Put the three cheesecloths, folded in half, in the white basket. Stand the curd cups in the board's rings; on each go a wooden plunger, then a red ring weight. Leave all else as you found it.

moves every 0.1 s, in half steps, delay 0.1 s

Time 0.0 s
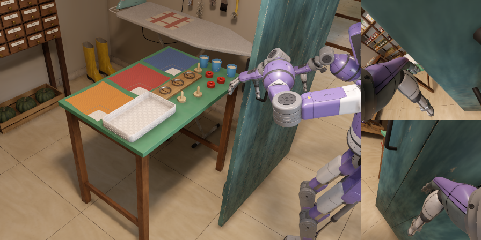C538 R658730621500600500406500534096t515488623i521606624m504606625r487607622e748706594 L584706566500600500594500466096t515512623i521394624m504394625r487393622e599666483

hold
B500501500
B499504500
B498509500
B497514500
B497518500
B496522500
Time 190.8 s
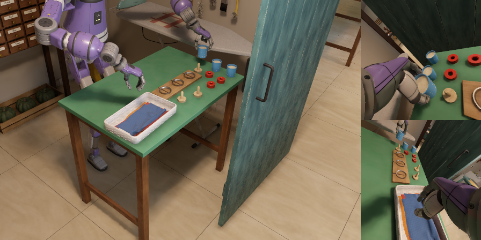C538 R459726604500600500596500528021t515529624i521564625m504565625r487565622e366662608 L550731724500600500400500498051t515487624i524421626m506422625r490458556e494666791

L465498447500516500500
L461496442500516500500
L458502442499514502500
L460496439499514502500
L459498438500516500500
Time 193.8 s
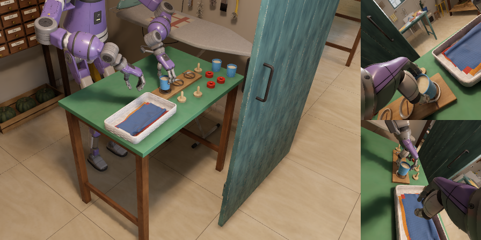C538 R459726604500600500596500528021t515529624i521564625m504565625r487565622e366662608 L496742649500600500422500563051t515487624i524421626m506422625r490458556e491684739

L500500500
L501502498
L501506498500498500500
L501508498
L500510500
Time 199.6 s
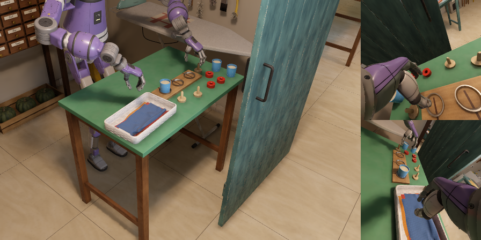C538 R459726604500600500596500528021t515529624i521564625m504565625r487565622e366662608 L535733685500600500409500542073t515497624i523409626m506409626r490460566e498673770

L552500551500490500500
L553502549500490500500e502484521
L552504548500492500500
L557504551501492498500
L558506550501492498500
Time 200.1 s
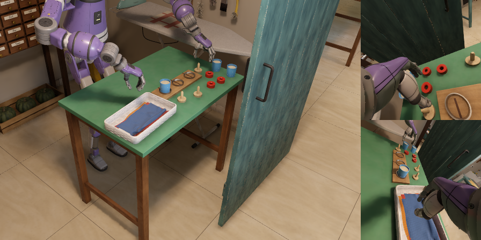C538 R459727604500600500596500528021t515529624i521564625m504565625r487565622e366662608 L550733699500600500406500534073t515497624i523409626m506409626r490460566e498670776

L555508547500492500500
L552510548500492500500
L550512547500492500500
L547514541500492500500
L542524538500492500500
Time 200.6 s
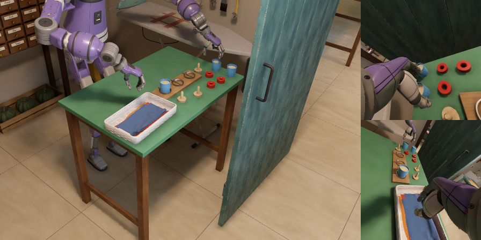C538 R459726604500600500596500528021t515529624i521564625m504565625r487565622e366662608 L563735711500600500404500527073t515497624i523409626m506409626r490460566e498669778

L536540536501494498500
L527552527
L512552511
L502546501e499514482
L500538500
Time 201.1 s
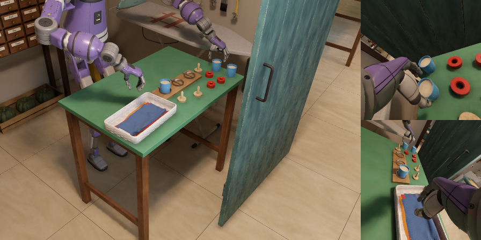C538 R459726604500600500596500528021t515529624i521564625m504565625r487565622e366662608 L573744720500600500403500522073t515497624i523409626m506409626r490460566e497673774

L500522500498498499500
hold
L500502500
hold
Li500499500
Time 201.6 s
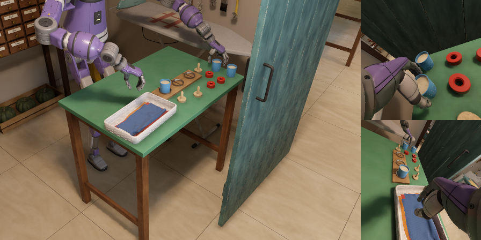C538 R459726604500600500596500528021t515529624i521564625m504565625r487565622e366662608 L573751720500600500402500522073t515497624i523409626m506409626r490460566e497675772

Lt500495500i500503500m500505500
hold
Lt500495500m500505500
Lt500495500i500504500m500505500
Lm500505500
Lt500496500i500503500m500505500
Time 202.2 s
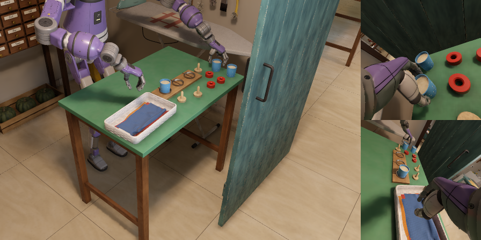C538 R459726604500600500596500528021t515529624i521564625m504565625r487565622e366662608 L573751720500600500402500522062t515491624i523413626m506415626r490460566e497675772

Lt500496500i500504500m500505500
Lt500501500i500504500m500505500
Li500504500m500506500
Li500504500m500500499
Li500505500
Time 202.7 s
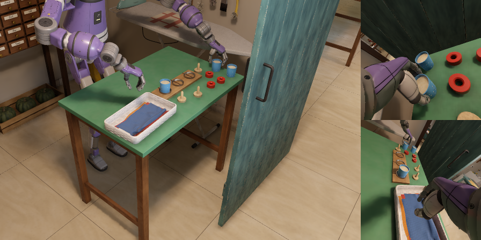C538 R459726604500600500596500528021t515529624i521564625m504565625r487565622e366662608 L573751720500600500402500522055t515489624i523418626m506421626r490460566e497675772

Li500505500
Li500506500
Lt500495500i500502499m500502500
Lt500490500i500503499m500504500r500500497
Lt500487499i500503499m500505499
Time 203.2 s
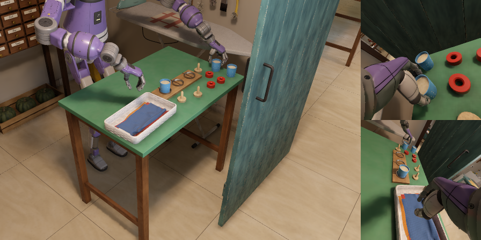C538 R459726604500600500596500528021t515529624i521564625m504565625r487565622e366662608 L573751720500600500402500522054t515491624i523424626m506421625r490460566e497675772

Lt500490499i500505499r500500497
Lt501490499i499507499m500505499r500500497
Lm500506499
Lr500500497
hold
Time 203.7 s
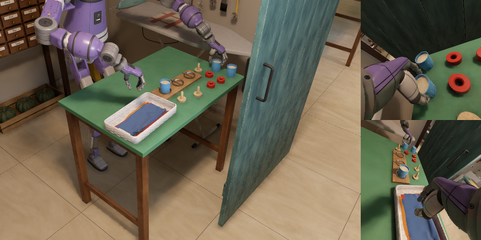C538 R459726604500600500596500528021t515529624i521564625m504565625r487565622e366662608 L573751720500600500402500522051t515488624i523423625m506422625r490460561e497675772

Lm500505499r500499497
hold
L500490500
L500474500t500489499r500499498
L500456500500502500500
L498446499
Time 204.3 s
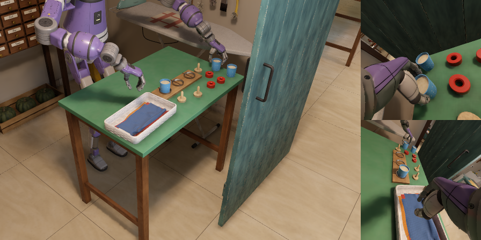C538 R459726604500600500596500528021t515529624i521564625m504565625r487565622e366662608 L573749720500600500402500522051t516489624i523423625m506422625r490459557e497674773

L491440491502502501500
L480438480502504501500
L468454472500506500500
L462474470500508500500
L459490468499508502500
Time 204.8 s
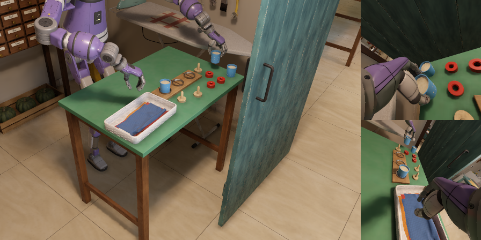C538 R459726604500600500596500528021t515529624i521564625m504565625r487565622e366662608 L569735716500600500403500525051t515489624i523423625m506422625r490458556e498668779

L457494464499508502500
L455496460500508500500e502498497
L450498456500510500500e502498494
L450498456500510500500
L447498454499510502500
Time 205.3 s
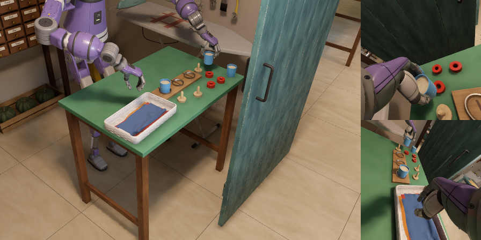C538 R459726604500600500596500528021t515529624i521564625m504565625r487565622e366662608 L557733706500600500405500532051t515489624i523423625m506422625r490458556e498668779

L446500455500508503500
L449498455500508500500
L450500456500508500500
L451500459500510500500
L446502458500510500500
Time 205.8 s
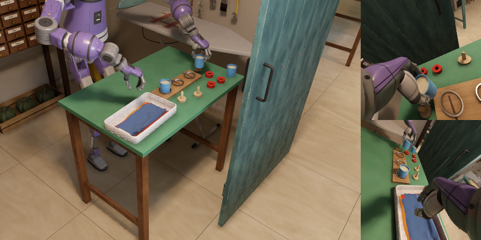C538 R459726604500600500596500528021t515529624i521564625m504565625r487565622e366662608 L544733695500600500408500539051t515489624i523423625m506422625r490458556e498671776

L448502459500508500500e504506478
L446504458500508503500
L449502458500510500500
L449504458500510500500
L450508461500508500500
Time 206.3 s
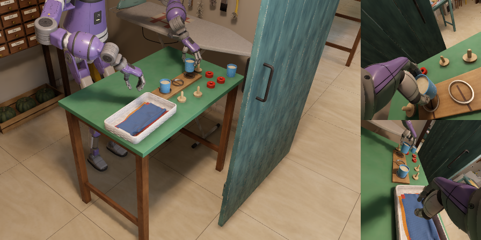C538 R459726604500600500596500528021t515529624i521564625m504565625r487565622e366662608 L529734683500600500412500548051t515489624i523423625m506422625r490458556e498674770

L456510463500508500500
L460510463499508502500
L465518467500508500500
L471528472500506500500
L479532477e495512476
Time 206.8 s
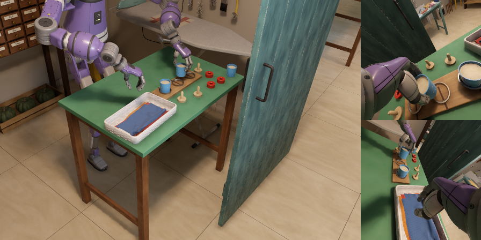C538 R459726604500600500596500528021t515529624i521564625m504565625r487565622e366662608 L517737673500600500416500554051t515489624i523423625m506422625r490458556e497679762

L486528485
L491518491500502500500
hold
hold
hold
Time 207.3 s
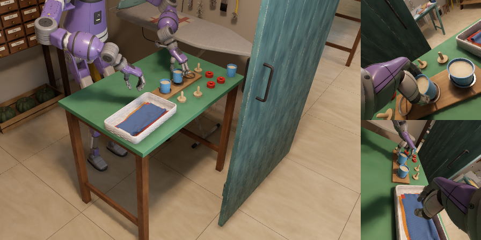C538 R459726604500600500596500528021t515529624i521564625m504565625r487565622e366662608 L514743670500600500417500556051t515489624i523423625m506422625r490458556e496681758

L503500500
L503504500
L501506498500498500500
L500508500
L500510500
L500510500
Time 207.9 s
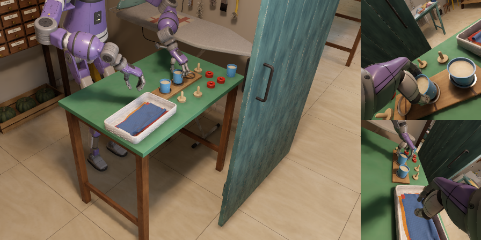C538 R459726604500600500596500528021t515529624i521564625m504565625r487565622e366662608 L514744669500600500417500555051t515489624i523423625m506422625r490458556e495682758

L500510500
L500510500
L500508500
L500506500
L500504500
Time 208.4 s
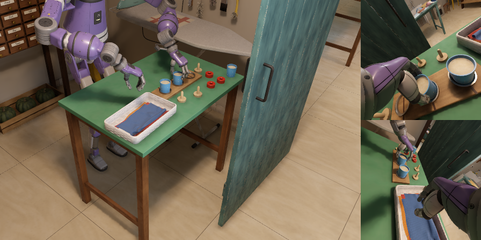C538 R459726604500600500596500528021t515529624i521564625m504565625r487565622e366662608 L514747669500600500417500555051t515489624i523423625m506422625r490458556e494683758

hold
hold
L500500500
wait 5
Lt500493500i500503500m500503500r500499500
Lt500499500i500501500m500501500r500499500
Lt500501500i500499500m500499500r500501500
Lt500501500i500498500m500498500r500501500
Lt500502500i500497500m500497500
Lt500502500i500497500m500497500
Lt500506500i500491500m500492500r500501503
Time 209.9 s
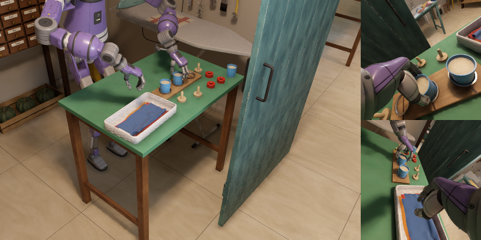C538 R459726604500600500596500528021t515529624i521564625m504565625r487565622e366662608 L514747669500600500417500555055t515491624i524421625m506421625r490458556e494683757

Lt500507500i500489500m500490500r500501505
Lt500504500r500502506
Lr500501506
Lr500500505
hold
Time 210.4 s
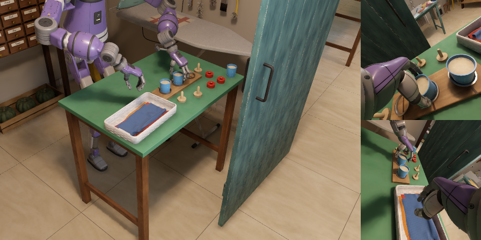C538 R459726604500600500596500528021t515529624i521564625m504565625r487565622e366662608 L514747669500600500417500555073t515497624i524410625m506410625r490460564e494683757

hold
hold
L500482500
L500464500
L502452501
L506450505500498500500
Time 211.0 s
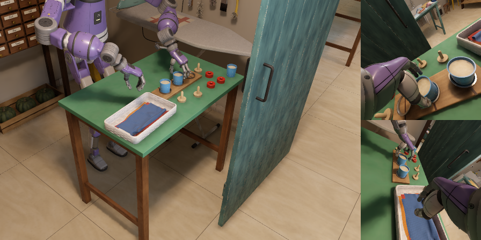C538 R459726604500600500596500528021t515529624i521564625m504565625r487565622e366662608 L514744669500600500417500555073t515497624i524409625m506410625r490460566e495682758

L523456517500496500500
L543464529500494500500
L554474537500494500500
L557486541500492500500e508476530
L556492539500492500500e507478528
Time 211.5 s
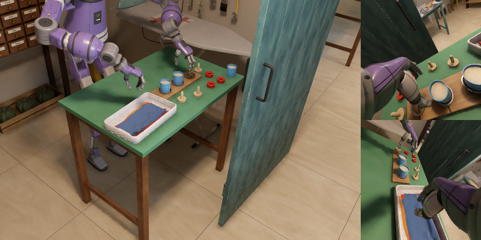C538 R459726604500600500596500528021t515529624i521564625m504565625r487565622e366662608 L520734674500600500415500552073t515497624i524409625m506410625r490460566e498677763

L554494537500490500500
L553496539500490500500
L554496537500490500500
L556498539500490500500
L556498539500490500500
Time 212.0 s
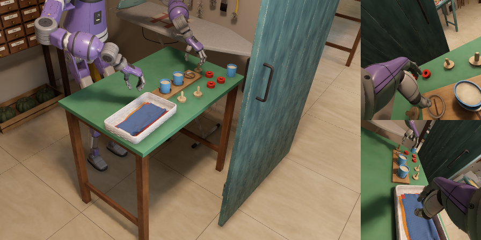C538 R459726604500600500596500528021t515529624i521564625m504565625r487565622e366662608 L537732685500600500410500544073t515497624i524409625m506410625r490460566e499673770

L557498537500490500500
L557500534501490498500
L557500534500492497500
L558500533498492499500e503488502
L559500531500492500500
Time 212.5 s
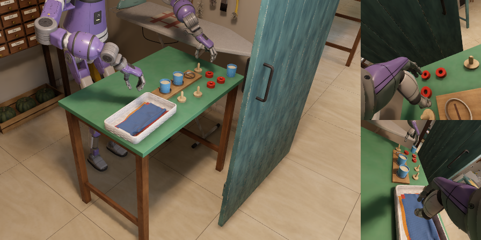C538 R459726604500600500596500528021t515529624i521564625m504565625r487565622e366662608 L552731694500600500407500537073t515497624i524409625m506410625r490460566e499671772

L559498528500492500500
L552502523500494500500
L551500522500494500500
L538498516500494500500
L529498511
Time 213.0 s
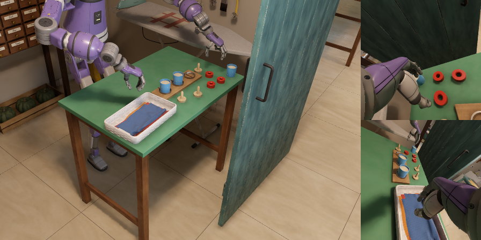C538 R459726604500600500596500528021t515529624i521564625m504565625r487565622e366662608 L567731702499600500405499530073t515497624i524409625m506410625r490460566e500669769

L515500506
hold
hold
R500498500 L500500500
L500498500
R500496500e496504495 Le505502506
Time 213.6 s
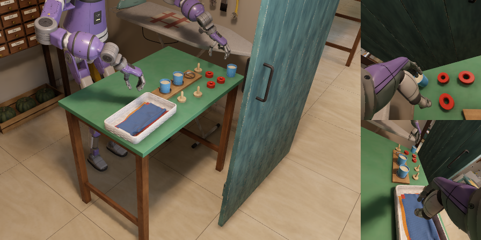C538 R459726604500600500596500528021t515529624i521564625m504565625r487565622e366662608 L571731703500600500404500529073t515497624i524409625m506410625r490460566e500669768

Re496510492 L500498500e509508511
Re495514489 L500498500e511514513
Re494514488 L504490498500500497500e511514515
R501496498e494520488 Le512520514
Re494524488 L500498500e511524515
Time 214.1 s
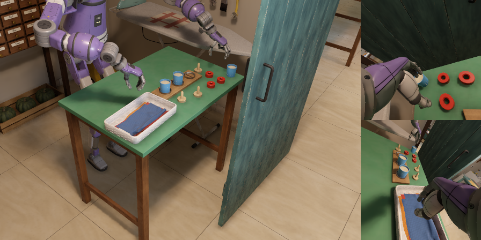C538 R459726604500600500596500528021t515529624i521564625m504565625r487565622e365665606 L571731703500600500404500529073t515497624i524409625m506410625r490460566e502671770

Re494526488 Le512526514
Re494528488 Le512530514
Re494532488 Le512532511
R500496500e495532489 Le510530510
Re497532490 Le510530507
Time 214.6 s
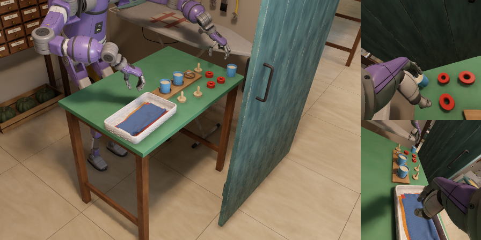C538 R459726603500600499596500528021t515529624i521564625m504565625r487565622e364672602 L571731703501600500404501529073t515497624i524409625m506410625r490460566e505679774

Re499534492 L500500500e508532506
Re500530493 Le508530503
R502500501e500528493 L500500500e508528503
R500502500e500530493 Le509530501
Re502534494 L500502500e507532500
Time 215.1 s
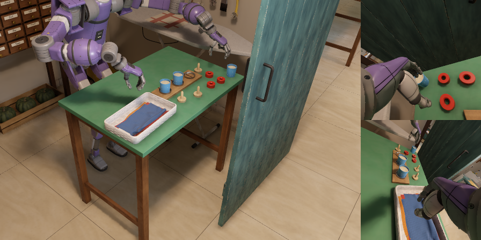C538 R459726604500600499596500528021t515529624i521564625m504565625r487565622e363681600 L571731703501600500404501529073t515497624i524409625m506410625r490460566e508687775

Re502530494 Le506528499
Re504524495 Le506524499
Re502518497 L500502500e504520498
R500502500e502514497 Le504516498
Re501512498
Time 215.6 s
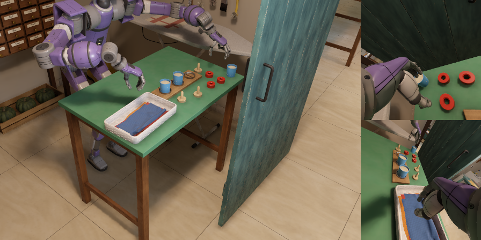C538 R459726604500600499596500528021t515529624i521564625m504565625r487565622e364688599 L571731703501600500404501529073t515497624i524409625m506410625r490460566e509695775

hold
Re501504498 Le501504498
hold
hold
hold
